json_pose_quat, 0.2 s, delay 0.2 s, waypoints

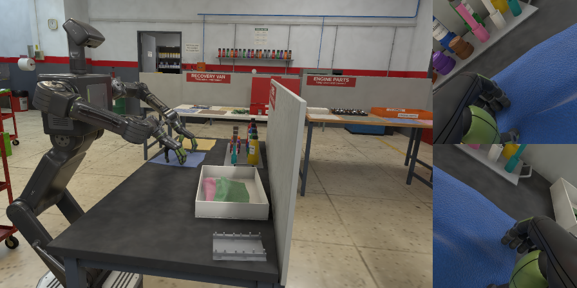R 398 168 21, 4 8 -100, 100 -3 4, 63, tips 15 8 124, 21 85 125, 4 86 125, -13 85 122, -27 86 109. L 412 372 16, 4 -10 -99, -100 3 -4, 34, tips 16 -23 123, 21 -71 125, 4 -74 125, -12 -69 122, -28 -71 110. Base. Camera 765 -1188 481, -12 96 -25, 99 13 4
{"right": {"position": [0.398, 0.168, 0.021], "rotation": [0.015, -0.718, -0.695, -0.045], "gripper": 0.063, "thumb": [0.015, 0.008, 0.124], "index": [0.021, 0.085, 0.125], "middle": [0.004, 0.086, 0.125], "ring": [-0.013, 0.085, 0.122], "little": [-0.027, 0.086, 0.109]}, "left": {"position": [0.412, 0.372, 0.016], "rotation": [0.021, 0.696, -0.716, 0.047], "gripper": 0.034, "thumb": [0.016, -0.023, 0.123], "index": [0.021, -0.071, 0.125], "middle": [0.004, -0.074, 0.125], "ring": [-0.012, -0.069, 0.122], "little": [-0.028, -0.071, 0.110]}, "base": [0.000, 0.000, 0.000]}

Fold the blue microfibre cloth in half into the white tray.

{"right": {"position": [0.392, 0.168, 0.019], "rotation": [0.014, -0.719, -0.694, -0.046], "gripper": 0.065, "thumb": [0.015, 0.007, 0.124], "index": [0.021, 0.086, 0.125], "middle": [0.004, 0.087, 0.125], "ring": [-0.013, 0.086, 0.122], "little": [-0.027, 0.088, 0.109]}, "left": {"position": [0.410, 0.372, 0.012], "rotation": [0.019, 0.697, -0.715, 0.049], "gripper": 0.036, "thumb": [0.015, -0.022, 0.123], "index": [0.021, -0.072, 0.126], "ring": [-0.012, -0.067, 0.122]}}
